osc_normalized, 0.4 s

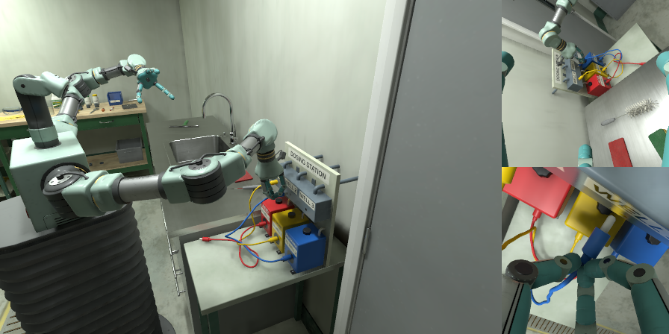R 609 -374 1079, 18 -4 -98, -26 -97 0, 0, tips 0 -13 145, 4 5 142, -2 2 146. L 445 197 1391, 2 -93 -38, -89 16 -43, 142, tips 0 82 147, 71 -41 147, -71 -41 147. Base. Camera 51 -1006 1580, 54 73 -42, 80 -60 -2

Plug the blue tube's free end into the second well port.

[-0.005, -0.020, -0.012, 0.000, 0.000, 0.000, 0.62, 0.000, 0.000, 0.000, 0.000, 0.000, 0.000, 0.000, 0.000, 0.000, 0.000, 0.000, 0.000, 0.000, 0.000, 0.000, -1.00, 0.000, 0.000, 0.000, 0.000, 0.000, 0.000, 0.000, 0.000, 0.000, 0.000, 0.000, 0.000]
